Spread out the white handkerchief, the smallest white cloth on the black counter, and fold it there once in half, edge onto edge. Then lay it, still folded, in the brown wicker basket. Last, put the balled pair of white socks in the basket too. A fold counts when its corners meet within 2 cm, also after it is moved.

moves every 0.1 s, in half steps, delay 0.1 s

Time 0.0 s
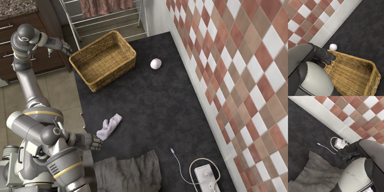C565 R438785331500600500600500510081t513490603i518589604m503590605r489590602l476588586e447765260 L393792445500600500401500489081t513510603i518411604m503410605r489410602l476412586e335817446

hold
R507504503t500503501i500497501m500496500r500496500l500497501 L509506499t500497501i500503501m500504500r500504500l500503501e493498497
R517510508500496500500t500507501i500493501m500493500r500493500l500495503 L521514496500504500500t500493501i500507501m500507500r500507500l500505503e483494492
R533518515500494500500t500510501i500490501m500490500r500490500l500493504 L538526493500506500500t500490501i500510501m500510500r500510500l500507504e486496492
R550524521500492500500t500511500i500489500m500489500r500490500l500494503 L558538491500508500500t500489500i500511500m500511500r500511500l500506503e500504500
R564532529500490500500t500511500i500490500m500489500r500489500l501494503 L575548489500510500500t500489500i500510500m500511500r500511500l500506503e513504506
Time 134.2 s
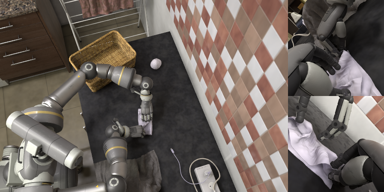C565 R491879373533594506592466518000t513540604i521544606m503536604r489538602l477540592e464819291 L494873394500598482501518598036t513485605i518437605m503437606r489436603l477435592e423820438

hold
R500506500500500500500 L500500500
hold
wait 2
L501510502
L500518504
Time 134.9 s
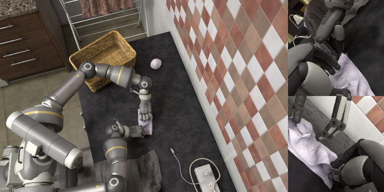C565 R491879373534594506592466518000t513540604i521544606m503536604r489538602l477540592e464819291 L493873394500598480500520598036t513485605i518437605m503437606r489436603l477435592e422821439

L499520503
R500508500 L500516500
L501514497
L502512496
L502508499
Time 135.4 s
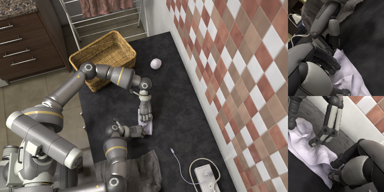C565 R491879373534594506592466518000t513540604i521544606m503536604r489538602l477540592e464819291 L493877394500598480500520598036t513485605i518437605m503437606r489436603l477435592e422822439

hold
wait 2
L501502502
R500510500 L500504504
L496504509
L493504516
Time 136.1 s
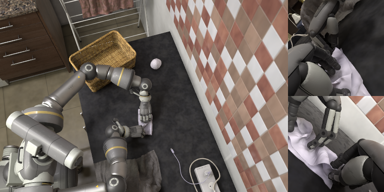C565 R491879373534594506592466518000t513540604i521544606m503536604r489538602l477540592e464819291 L493878394500598480500520598035t513484605i518437605m503437606r489436603l477435592e422823439

L492504517
L491504515
L491502515t500503500
L492502514
L495502508t500504500
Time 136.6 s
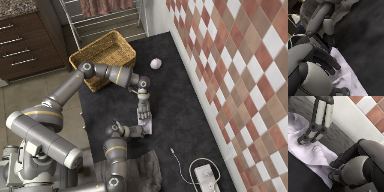C565 R491879373534594506592466518000t513540604i521545606m503536604r489538602l477540592e464819291 L491878398500598480500520598033t512482604i518437605m503437606r489436603l477435592e420823441

hold
Lt501504500
hold
L501502502
hold
L501502502497500499500t501505500i500498500m500498499r500498500l500497500
L502502499493496500500t501510500i500494500m500494499r500494500l500494500
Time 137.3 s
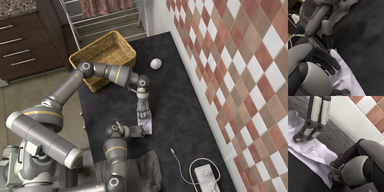C565 R491879373534594506592466518000t513540604i521545606m503536604r489538602l477540592e464819291 L490878399500598480501520598036t513485604i518437605m503437606r489436603l477435592e419822441

L503500498488490500500t501512500i500493500m500493499r500493500l500492500
L505500497488482500500t501512500m500494500
L506500499490476499500t500511500
L506502499493470500500
L507502500493466500500
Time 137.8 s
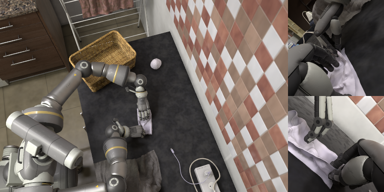C565 R491879373534594506592466518000t513540604i521545606m503536604r489538602l477540592e464819291 L491877398503596472489528595052t513493604i518430605m503429605r489429603l476426592e416823443

L508504502496464500500
L508504502498464501500t500504500
L508506502501464502500
L508506505504462502500t501502500
L508508505508464505500
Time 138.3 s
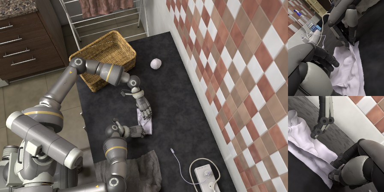C565 R491879373534594506592466518000t513540604i521545606m503536604r489538602l477540592e464819291 L493877398513596474456529585054t512496604i518429605m503429605r489429603l477426592e408822447

L508510502511466507500t501501500
L509510499513470511500
L508510498516476514500t501501500e515462493
L508512498518482517500t501500500e529462487
L506512499520486518500e532464483
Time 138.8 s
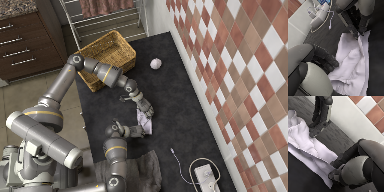C565 R491879373534594506592466518000t513540604i521545606m503536604r489538602l477540592e464819291 L495878399509599489433514573054t512495604i518429605m503429605r489429603l477426592e407815448

L504512500517492516500t501499501e527470483
L503510501513496513500e524480485
L503510501510498508500
L503510501505500504500t501500500
L501510502502500503500t500496500i500503501m500501501r500503500l500504500
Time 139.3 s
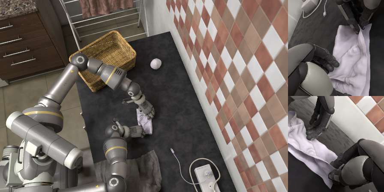C565 R491879373534594506592466518000t513540604i521545606m503536604r489538602l477540592e464819291 L496879399499600502428498570052t513494605i518430605m503429605r489429603l477426592e414808444

Lt500489499i500507500m500503500r500506500l500507500
Lt500482498i499510500m500505500
Lt500487498i499510499m500505500r500506500l500505500
Lt500494499i500508499m500506500r500507500l500506500
Li500507500m500506500r500509499l500508500
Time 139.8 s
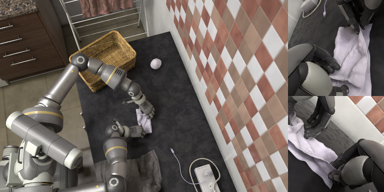C565 R491879373534594506592466518000t513540604i521545606m503536604r489538602l477540592e464819291 L496879399498600502428498570029t513478603i517438605m503434605r489436603l477434592e415808444

Lt500502500i500504500l500507500
Lt500503501r500505500l500505500
Lm500501501r500503500l500504500
hold
Li500501501m500501501r500502500
Ll500501500
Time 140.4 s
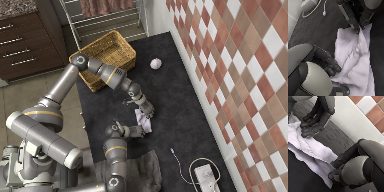C565 R491879373534594506592466518000t513540604i521545606m503536604r489538602l477540592e465819291 L496879399498600502428497570027t513481604i517442605m504441605r489446602l477444592e415808444

L498510504t499504501i500497502m500497501r500497501l500497501
L494510506t499515502i500485503m500485502r500484502l499484500
L494512506t500525500i500475500m500478501r500473500l499476498
L494514506500502500500t500523498i500472498m500477500r500475500l500478496
L496516505i501476495m500479497r500483499l501486495
L494514506i501484495m500483497r500490499l501492496
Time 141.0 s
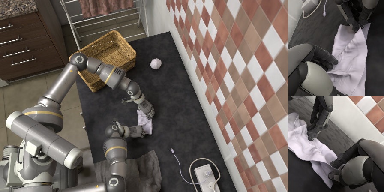C565 R491879373534594506592466518000t513540604i521545606m503536604r489538602l477540592e464819291 L495879400500600501429499570074t513505605i517417606m503420606r489419603l476420590e413808444

L496512505499500503500i500494498m500487498
L496510505i500502501
L496508505i500505502
L496506505500500500500i500505502m500502501
L496506505i500505502m500504502
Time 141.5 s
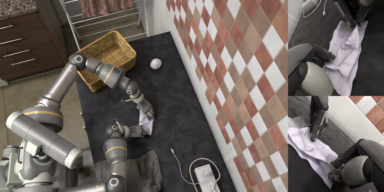C565 R491879373534594506592466518000t513540604i521545606m503536604r489538602l477540592e465819291 L494880401500600500428499570081t512509604i518409603m503404603r489412603l477415587e411809445

L494508506i500505502m500506502
Li500505502m500506502
Lm500507502
Li500504501m500508502
Li500504501m500508502
Lm500508502
Lm500508502
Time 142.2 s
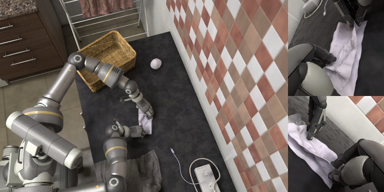C565 R491879373534594506592466518000t513540604i521545606m503536604r489538602l477540592e464819291 L493880402501600500428501570081t512509604i517414605m504410605r489412603l477415587e410809446

Lm499508502
L498504501i500501500m499508501
L500496500m500508501
L503486501i500499500
L504478500i500497500
L502480499501500502500m500497500
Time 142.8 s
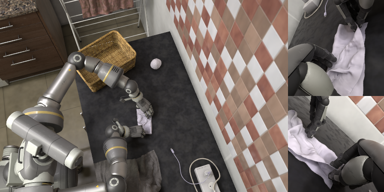C565 R491879373534594506592466518000t513540604i521545606m503536604r489538602l477540592e465819291 L493878402500600500428500570080t512509604i518415605m503418606r489412603l477415587e410808446

Lm500495499
Lm500495499
hold
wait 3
L503504501
hold
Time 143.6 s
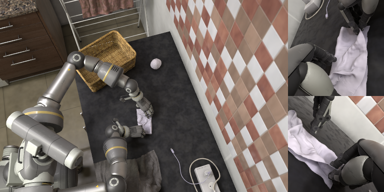C565 R491879373534594506592466518000t513540604i521545606m503536604r489538602l477540592e465819291 L493876402499600501428499570081t513509604i517415605m503413605r489412603l477415587e410807446

hold
L503492498t500497501m500501500l500501501
L505484497t500493501i500502500m500505500r500503500l500504502
L508488498t500489501i500506500m500508500r500507500l500506503
L510496496t500488500i500508500m500510500r500509500l500508504
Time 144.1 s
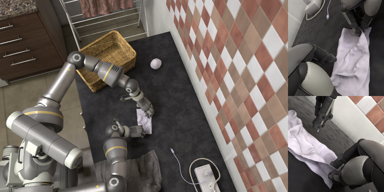C565 R491879373534594506592466518000t513540604i521545606m503536604r489538602l477540592e465819291 L494874402499600501428499570079t513506604i517415606m503414605r489413603l477416588e410807446

L513500494t500489500i500507499m500511500r500510500l500509503
L512502493t500490500i500507499m500511500r500511500l500510502
L512502493t500495500i500508500m500505500r500511500
L513502494t500496500i500504500m500505500r500504500
L511500495i500504500m500503500r500504500
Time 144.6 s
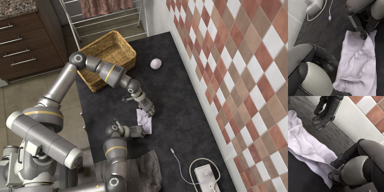C565 R491879373534594506592466518000t513540604i521545606m503536604r489538602l477540592e465819291 L496873400499600501428499570049t513490605i517428605m503430605r489429603l477430592e413806444

L508500498i500500499m500501500
L505502497t500492499i500504500m500502500
L503502498t500500499i500502500m500501500
Lt500496499i500504500m500502500
Lt500504500i501500500m500501500
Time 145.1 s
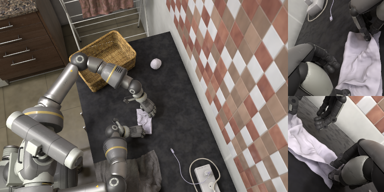C565 R491879373534594506592466518000t513540604i521545606m503536604r489538602l477540592e465819291 L498873399499600501428499570040t513485604i517433605m503433605r489433603l477431592e415806443

hold
Li500499500
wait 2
L497506499500496500500t500503500i500497500m500497500r500497500l500497500
L493512500500492500500
L491516501500488500500
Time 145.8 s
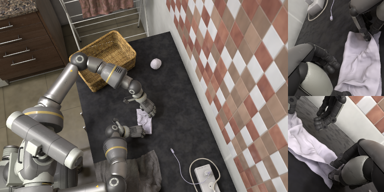C565 R491879373534594506592466518000t513540604i521545606m503536604r489538602l477540592e464819291 L498874399499600501427499568045t513489604i518432605m503432605r489431603l477429592e414806443

L491518501500486500500
L494518501499490498500
L497516502
L498518501
L500518500
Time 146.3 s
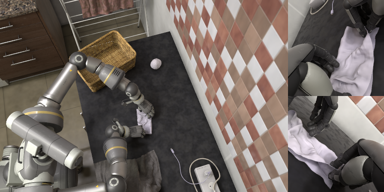C565 R491879373534594506592466518000t513540604i521545606m503536604r489538602l477540592e465819291 L496878399500600500422500562048t512491604i518430605m503431605r489430603l477428592e413805444

L503516501
L503514501
L500512500
hold
Lm500499500
Lt500500501m500498501
hold
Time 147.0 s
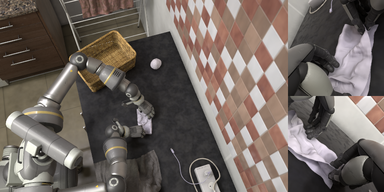C565 R491879373534594506592466518000t513540604i521545606m503536604r489538602l477540592e464819291 L496880399501600500422501562048t512491604i518431605m503431605r489430603l477428592e413806444

hold
L498514504t501501500i500498500m500497500r500498500l500499500
L496514505t501505500i500495500m500492500r500495500l500496499
L494514506499500503500t501509500i500492500m500489500r500493500l500494498
L494514506t501511500i500492500m500490500
L494514506t500510499i500494500m500492500
L493514507t500509499i500498500
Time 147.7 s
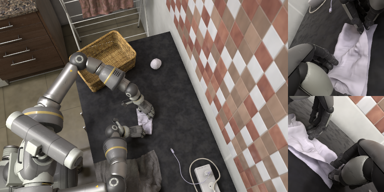C565 R491879373534594506592466518000t513540604i521545606m503536604r489538602l477540592e464819291 L495880399500600500422500562060t513495605i518423605m504423605r489423603l477422591e413806444

Li500501500
L497512502t500497501i500503501m500501501r500502500l500502501
Lt500487501i500506501m500505501r500504500l500504502
Lt501480500i500510501m500507501
Lt501480499m500507500
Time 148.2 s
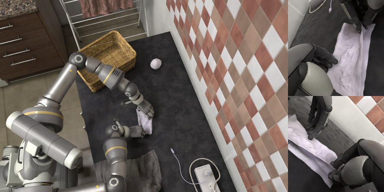C565 R491879373534594506592466518000t513540604i521545606m503536604r489538602l477540592e465819291 L495880400500600500422500562065t512499605i518422606m503421605r489424603l477423591e412807445

Lt501484499i500507500m500505500r500502500
Li500507499m500506499r500505500l500504500
Lt500497499i500508499m500507500r500508500l500508500
Lm500507500r500510500l500509500
Li500505499m500505500r500509500l499508500
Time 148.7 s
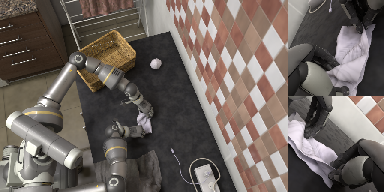C565 R491879373534594506592466518000t513540604i521545606m503536604r489538602l477540592e465819291 L495879400500600500422500562038t513480604i518431606m504430605r489429603l477428592e412807445

Lt500501500i500504500m500503500
Li500503500m500502500r500504499l500504500
Lt500502501
hold
Lm500501500r500501500l500501500
L499512503500500500500
L498508504498500497500r500501500l500501500
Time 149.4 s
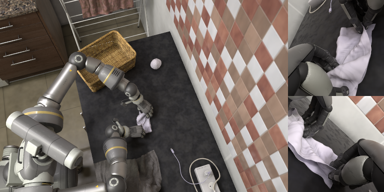C565 R491879373534594506592466518000t513540604i521545606m503536604r489538602l477540592e465819291 L495880400500600500422500562032t513480604i518436605m504437605r489441602l477439592e412807445

L496506505493500493500
L497502507488500488500m500501500r500501500l500501500
L497500507486500485500
L495498508488500484500i500501500r500501500l500501500
L495500508489500486500
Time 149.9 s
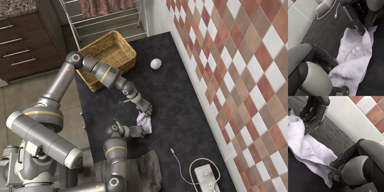C565 R491879373534594506592466518000t513540604i521545606m503536604r489538602l477540592e465819291 L494879401510599492422513562031t513480604i518437605m504438605r489442602l477440592e407810448

L496500509492500491500
L496502509
L498502508499500498500r500501500
hold
hold
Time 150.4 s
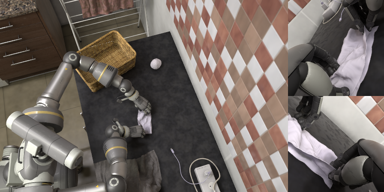C565 R491879373534594506592466518000t513540604i521545606m503536604r489538602l477540592e465819291 L493878403517598487423521561031t513482604i518438605m504438605r490443602l477441592e402813450

Ll500501500
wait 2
R500506500499500503500t502514493i496489495m500498499r500501500l500501500 L500490500r500499500
R500500500500500507500t501502498i497497498m500506501r499508501l498507501 L500478500t500502500i500499500m500499500r500496501l500497500
R500496500499500510500t500487501i499508500m500520504r498518502l498517501 L501470502501504502500t500504500i500497500m500497500r500492500l500492500
R502494499499500510500t501479501i499517500m500522502r500517501l499517500 L503468501501510502500t500505500r500491500l500491500
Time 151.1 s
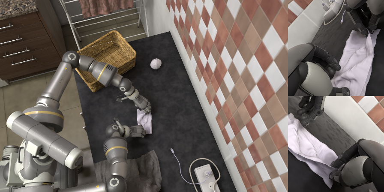C565 R491879373531595506593469518000t512540603i519546606m503538604r489543602l476543593e465819291 L493875403516598487424521561033t513483604i518437605m504437605r489441602l477440592e401812450

R503494501497500511500t501476502i499515499m500516502r501510499l501515499 L503474501502518503500i500497500m500497500
R501496502498500513500t500485500i499509499m501509499r502507499l502508499 L503482501506526506500
R498500501497500514500t500493500i499502499 L506484501507532507500
R499502498497500514500t500499500 L506482501507536507500
R500500500497500514500t500501500i500499500 L504482500508536505500
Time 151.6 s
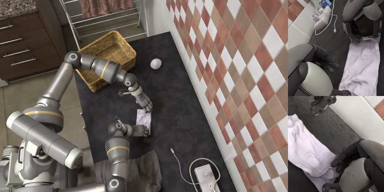C565 R491878372520598504596480518030t513518604i517560605m504559606r490559603l477561592e465817290 L494868403509599489438514577040t513487604i518434605m504434605r489434602l477432592e404811449

R500500500498500513500 L503484498508536505500
R498500501498500513500 L503488498508536505500
R500500500498500513500 L502492499507534503500
R502500499497500511500 L502494499508534502500
R500500500497500511500 L502496499508534502500
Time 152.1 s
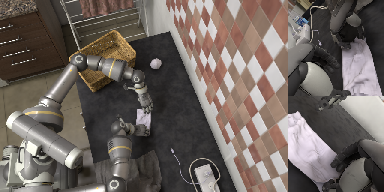C565 R490878372508600502598491519029t513519604i518560605m504560605r490560603l477561592e465817289 L494865403503600494467507594041t513487604i518434605m504434605r489434602l477432592e413810445

R501500502499500510500 L503496498508532502500
R501502502498500508500 L503496498507528503500
R500502500499500506500 L502496499504522502500
R500502500499500506500 L500498500504514502500
L500500500503506501500
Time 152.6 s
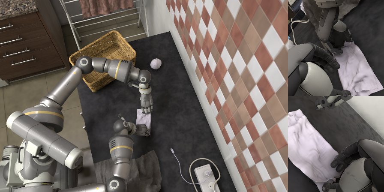C565 R490878373501600500598499519028t513519604i518560605m504560605r490560603l477561592e465817290 L495863403500600499492501600041t513487604i518434605m504434605r489434602l477432592e420809440

R500500500
L500502500
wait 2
R497494499500500504500
R496488500499500510500
R493482500497500514500
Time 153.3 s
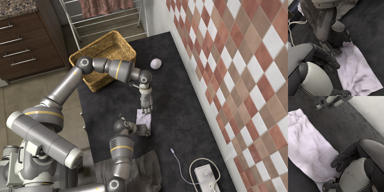C565 R490877372499600500598501519028t513519604i518560605m504560605r490560603l477561592e465817290 L495863403500600500493500600041t513487604i518434605m504434605r489434602l477432592e421809439

R486482499497500514500
R477490500498500508500
R474500500
R479510501
R487518498
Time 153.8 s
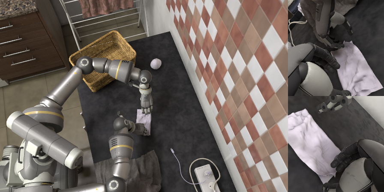C565 R485874372490599498598510519028t513519604i518560605m504560605r490560603l477561592e465815290 L495863403500600500493500600041t513487604i518434605m504434605r489434602l477432592e421809439

R490520499
R493520500
R496518500
R497516499
R497510499
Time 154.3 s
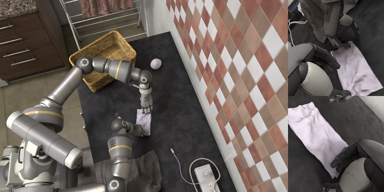C565 R483879372490599498598510518028t513519604i518560605m504560605r490560603l477561592e465818290 L495863403500600500493500600041t513487604i518434605m504434605r489434602l477432592e421809439

hold
hold
Rm499501501
Ri500501501
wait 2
R499496498
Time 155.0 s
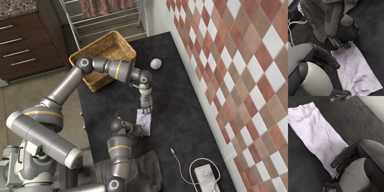C565 R482879372491600498598509518028t513519604i517559605m503559605r490560603l477561592e465818290 L495863403500600500493500600041t513487604i518434605m504434605r489434602l477432592e421809439

R499484498m500502501
R503468498501498497500m500501500
R504456495501494494500
R503460493502492492500m500499499
R505470492502494492500
